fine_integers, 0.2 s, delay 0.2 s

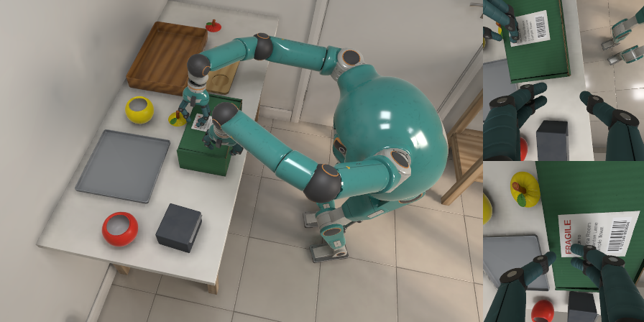R 666 -104 926, 13 9 -99, -95 30 -10, 22, tips 0 -20 146, 12 19 147, -12 19 147. L 575 79 996, 3 -27 -96, -88 45 -15, 50, tips 0 34 145, 12 -33 147, -12 -33 147. Base. Camera 613 795 1968, -8 -56 -82, -100 9 3
66582,-10408,92558,-17748,23937,-53,2163,0,-1993,14553,1152,1893,14699,-1151,1866,14684,57511,7937,99571,15371,-25767,3774,4972,0,3374,14523,1151,-3289,14660,-1151,-3326,14663,0,0,0

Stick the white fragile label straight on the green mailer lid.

66680,-9915,91052,-18432,24746,-1587,2177,0,-2004,14559,1152,1917,14707,-1152,1901,14694,57491,7978,99544,15388,-25766,3763,4989,0,3385,14519,1151,-3301,14653,-1151,-3338,14656,2,7,0
